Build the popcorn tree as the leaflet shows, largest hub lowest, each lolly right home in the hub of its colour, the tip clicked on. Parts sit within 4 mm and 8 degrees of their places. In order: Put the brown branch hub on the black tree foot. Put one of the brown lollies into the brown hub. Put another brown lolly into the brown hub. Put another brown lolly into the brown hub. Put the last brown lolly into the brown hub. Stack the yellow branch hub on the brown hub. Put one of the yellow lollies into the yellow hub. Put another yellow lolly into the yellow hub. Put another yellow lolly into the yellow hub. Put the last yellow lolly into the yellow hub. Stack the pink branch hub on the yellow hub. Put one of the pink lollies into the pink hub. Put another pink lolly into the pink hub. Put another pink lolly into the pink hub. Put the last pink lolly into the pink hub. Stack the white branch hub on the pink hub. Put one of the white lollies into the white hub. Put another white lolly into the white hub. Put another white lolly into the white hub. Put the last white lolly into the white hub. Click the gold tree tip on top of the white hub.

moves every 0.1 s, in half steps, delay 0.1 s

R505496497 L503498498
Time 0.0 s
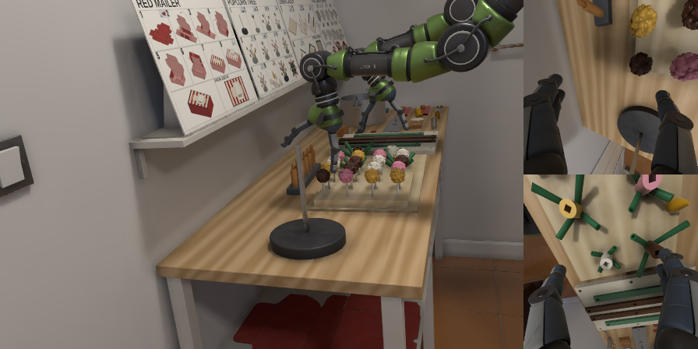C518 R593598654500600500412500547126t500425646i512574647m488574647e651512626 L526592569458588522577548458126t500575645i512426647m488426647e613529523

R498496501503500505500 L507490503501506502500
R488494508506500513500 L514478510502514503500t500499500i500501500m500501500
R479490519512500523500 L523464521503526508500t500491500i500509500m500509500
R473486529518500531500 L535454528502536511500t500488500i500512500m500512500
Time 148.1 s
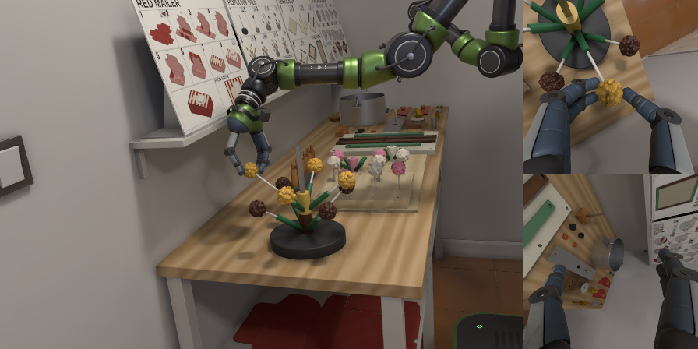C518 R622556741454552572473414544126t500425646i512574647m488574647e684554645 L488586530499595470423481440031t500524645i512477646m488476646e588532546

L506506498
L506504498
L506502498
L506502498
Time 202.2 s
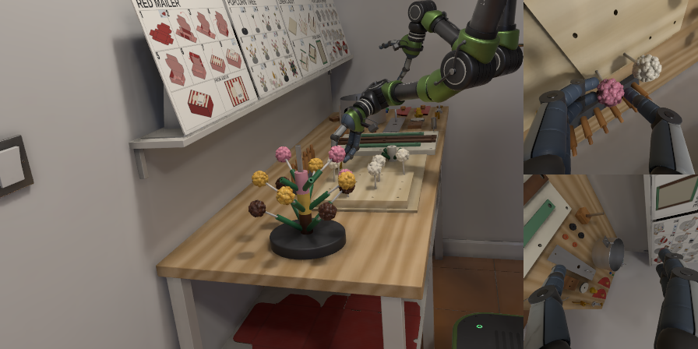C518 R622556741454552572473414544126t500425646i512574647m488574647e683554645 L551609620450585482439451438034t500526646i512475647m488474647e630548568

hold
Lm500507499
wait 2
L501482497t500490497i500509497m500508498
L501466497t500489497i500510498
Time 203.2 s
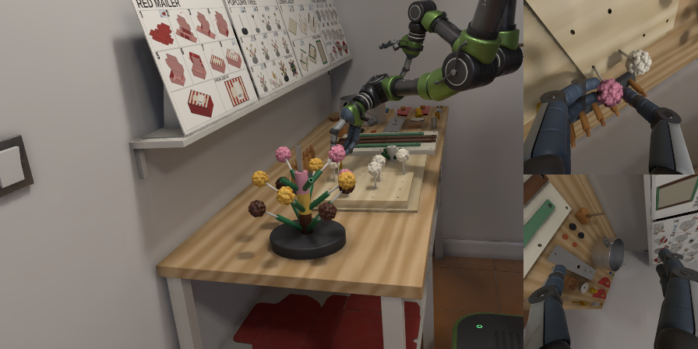C518 R622556741454552572473414544126t500425646i512574647m488574647e683554645 L551603620450585482439451438031t500524645i512477647m488476646e631548566

L501468497
hold
L501492497
hold
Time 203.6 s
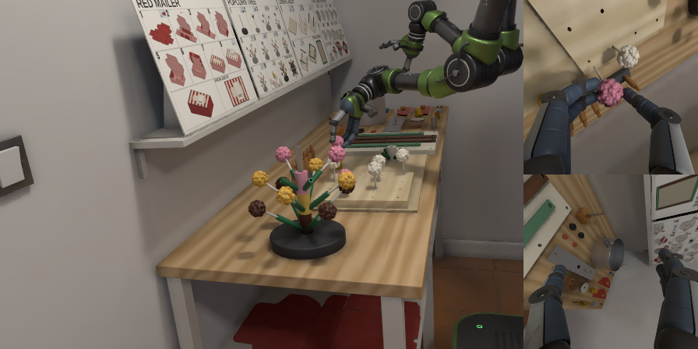C518 R622556741454552572473414544126t500425646i512574647m488574647e683554645 L551597620450585482439451438031t500524645i512477647m488476646e632548566

hold
hold
L485482488503500498500
L468464476506502494500
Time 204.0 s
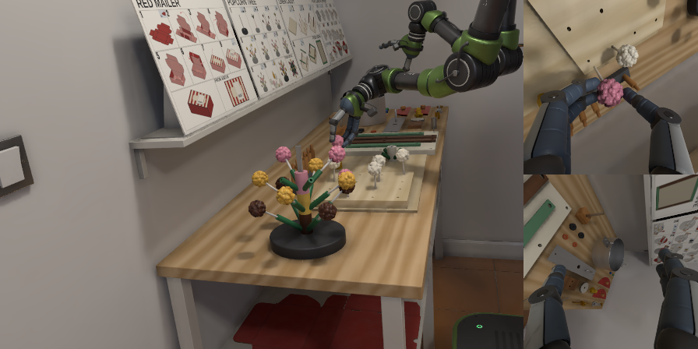C518 R622556741454552572473414544126t500425646i512574647m488574647e683554645 L551597620450585482439451438031t500524645i512477647m488476647e632548566

L443440460507502488500
L426422448507504486500
L411408436510506482500
L406402425510506482500
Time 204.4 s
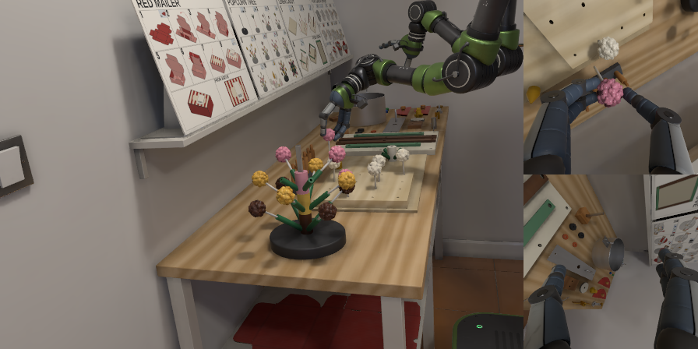C518 R622556741454552572473414544126t500425646i512574647m488574647e683554645 L542588614455588486435457437031t500524645i512477647m488476647e630549563

L407400415511506481500
L412402404513506480500
L420408390514506477500
L427414380514508477500
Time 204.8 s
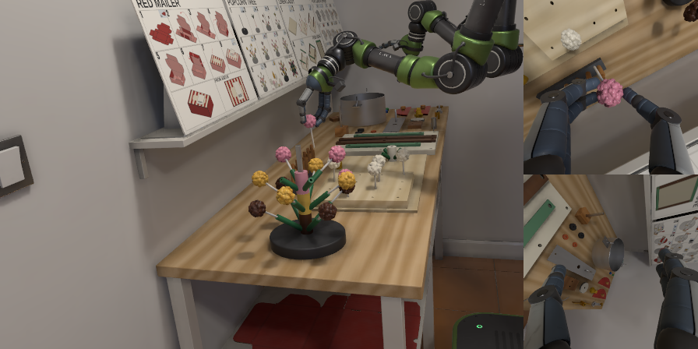C518 R622556741454552572473414544126t500425646i512574647m488574647e683554645 L528574602465593493429469437031t500524645i512477647m488476647e623548561

L435422370513508475500
L442432362514508474500
L449442354514508474500
L455452348514508474500
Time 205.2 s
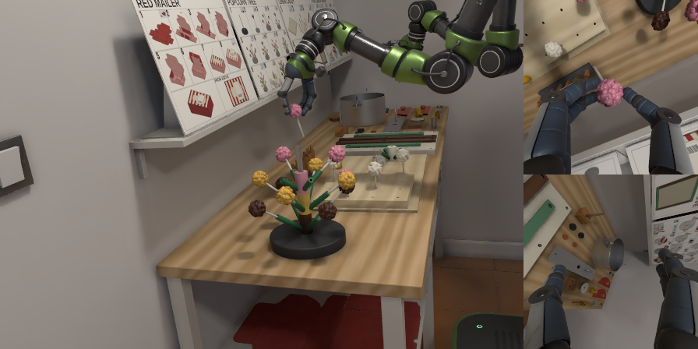C518 R622556741454552572473414544126t500425646i512574647m488574647e684554645 L518562583478598501423483438031t500524645i512477647m488476647e615546557

L462466346513508472500
L466474341515508471500
L468488340515508471500
L468496340515508471500
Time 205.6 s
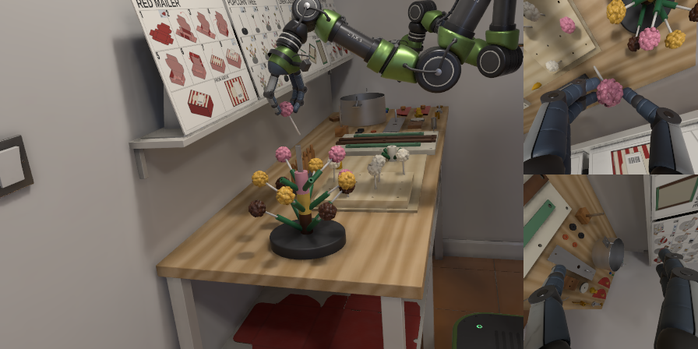C518 R622556741454552572473414544126t500425646i512574647m488574647e684554645 L512557560493599509419500441031t500524645i512477647m488476647e605544549

L466508341515508471500
L463516343516506473500
L458526346516506473500
L450532349516506473500
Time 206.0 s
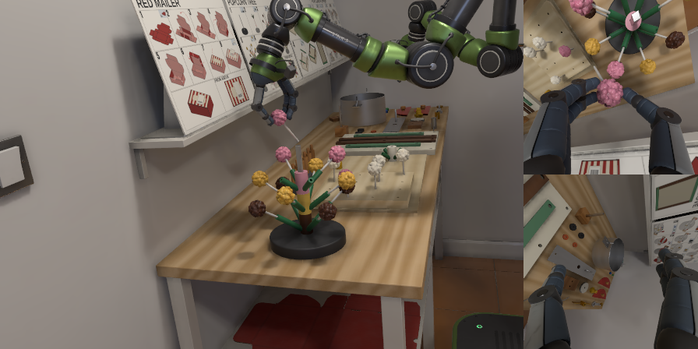C518 R622556741454552572473414544126t500425646i512574647m488574647e684554645 L507559536509598517418518445031t500524645i512477647m488476647e596539539

L440540355515508471500
L432544365514508474500
L432544387514506477500
L438540407511506481500
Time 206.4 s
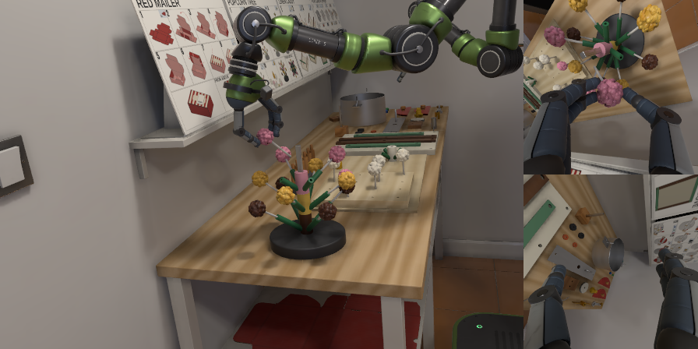C518 R622556741454551572473414544126t500425646i512574647m488574647e684554645 L498565515525594525420535450031t500524645i512477647m488476647e583528527

L449538435507504486500
L463538469503502491500
L477534498
L492524510
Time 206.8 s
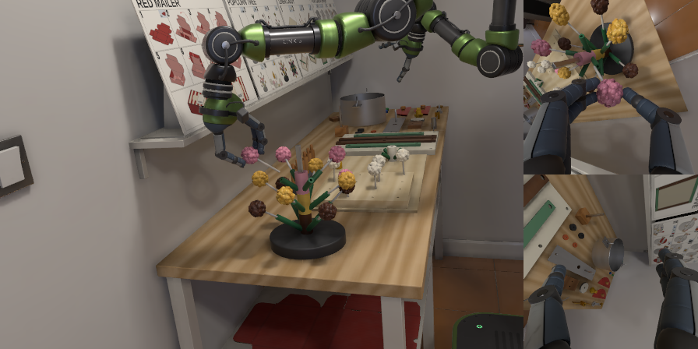C518 R622555740454551572473414544126t500425646i512574647m488574647e684554645 L490572505534590528423544454031t500524645i512477647m488476647e569509518

L500514512
hold
hold
hold
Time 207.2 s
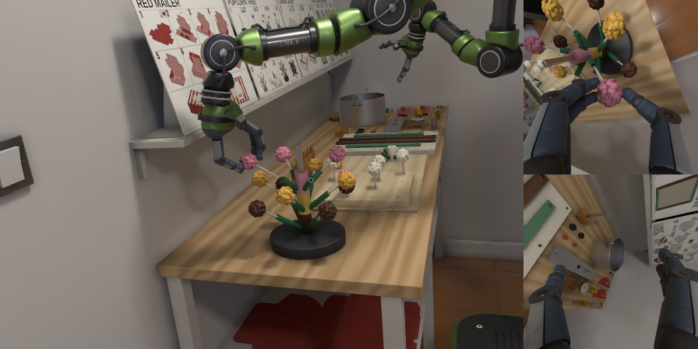C518 R622556741454552572473414544126t500425646i512574647m488574647e684554645 L489574506534590528423544454031t500524645i512477647m488476647e567505518

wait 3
L504496502
L505496504502500499500
hold
L505496504
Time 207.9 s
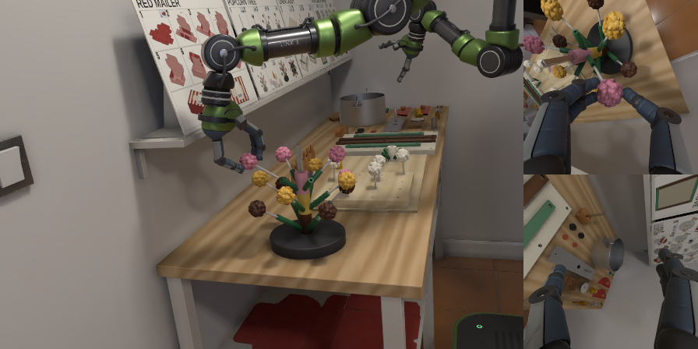C518 R622556741454552572473414544126t500425646i512574647m488574647e684554645 L489575506534590528423544454031t500524645i512477647m488476647e567506518

hold
Li500510496m500509497
hold
hold
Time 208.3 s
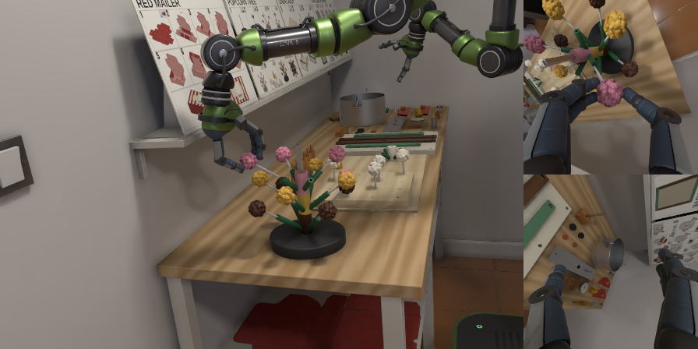C518 R622555741454552573473414544126t500425646i512574647m488574647e684554645 L489574507535589529423545454030t500524645i512477646m488476646e567505518

hold
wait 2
L508500497
L511502498499502503500
L511504498
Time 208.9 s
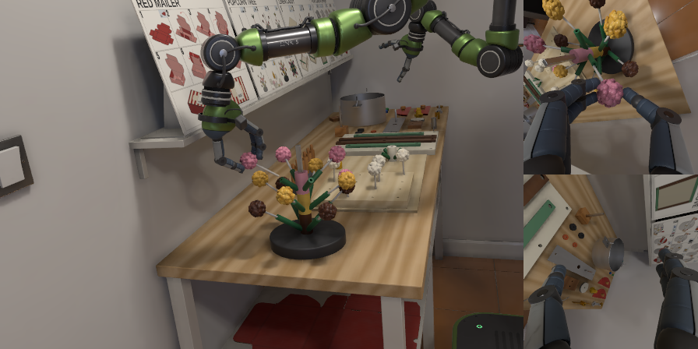C518 R622555741454552573473414544126t500425646i512574647m488574647e684554645 L489574507535589529423545454030t500524645i512477646m488476646e567506518

hold
L508502502
L507502503
hold
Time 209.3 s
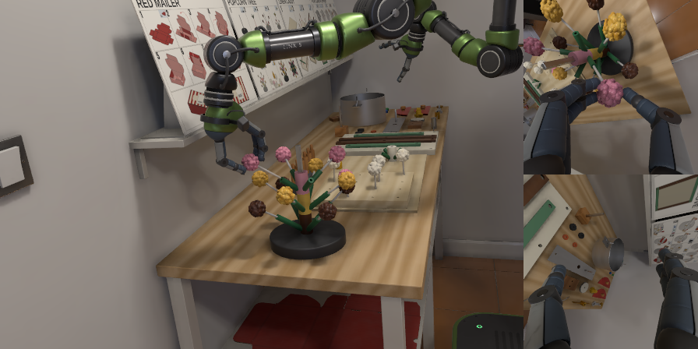C518 R622555741454552573473414544126t500425646i512574647m488574647e684554645 L490575506534590528422544455030t500524645i512477646m488476646e569508519

hold
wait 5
L504498502
L502500503
L503500505
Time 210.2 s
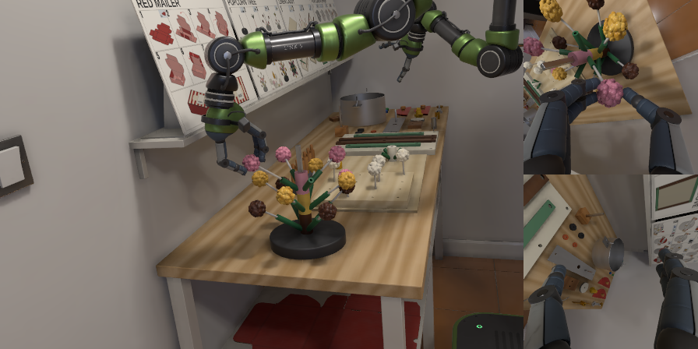C518 R622555741454552573473414544126t500425646i512574647m488574647e684554645 L490576507534590528422544455030t500524645i512477646m488476646e569509519

L503502505
L506502506
hold
L508502505
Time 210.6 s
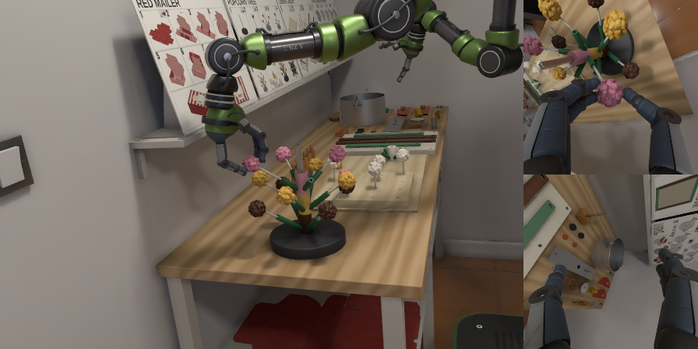C518 R622555741454552572473414544126t500425646i512574647m488574647e684554645 L490576507534590528422544455030t500524645i512477646m488476646e569509519

L508502502
hold
hold
hold
